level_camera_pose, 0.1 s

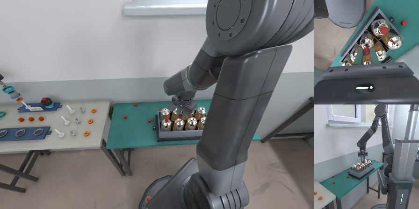R 125 572 419, 0 100 0, -75 0 66, 19. Base. Camera 745, 0 75 66, 100 0 0
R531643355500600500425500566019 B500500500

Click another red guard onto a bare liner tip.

R531643355500600500425500566000
